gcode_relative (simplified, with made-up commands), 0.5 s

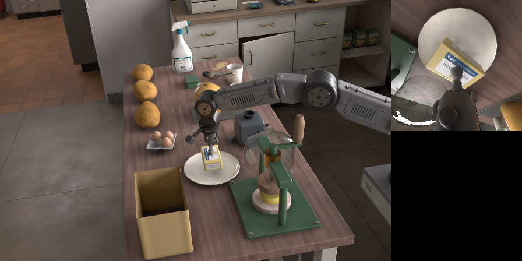R 653 -276 74, 0 0 -100, 78 -63 0, 0. Camera 808 885 908, -8 -84 -53, -99 14 -8

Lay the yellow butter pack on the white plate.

G91 G1 X0.2 Y-0.8 Z-11.8
